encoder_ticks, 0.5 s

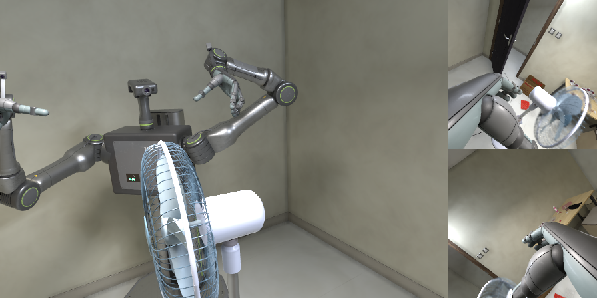R joints 80 15 95 48 -80 90, 705 50 1380, 5 98 -16, 100 -5 4, 114, tips 18 -13 147, 25 124 148, 5 125 149, -15 125 145, -33 123 122. L joints 70 135 134 -62 95 -33, 295 413 1345, 78 -28 -56, -17 -96 24, 114, tips 18 13 147, 25 -124 148, 5 -124 149, -15 -125 145, -33 -123 122. Torso joints 595. Camera 1268 730 1460, -92 -28 -26, -27 96 -7
2959,2220,3131,2594,1138,3068,114,18,-13,147,25,124,148,5,125,149,-15,125,145,-33,123,122,2845,3582,3569,1342,3127,1670,114,18,13,147,25,-124,148,5,-124,149,-15,-125,145,-33,-123,122,595

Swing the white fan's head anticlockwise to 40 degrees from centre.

2949,2216,3141,2590,1138,3067,114,18,-13,147,25,124,148,5,125,149,-15,125,145,-33,123,122,2860,3562,3585,1338,3143,1689,114,18,13,147,25,-124,148,5,-124,149,-15,-125,145,-33,-123,122,628
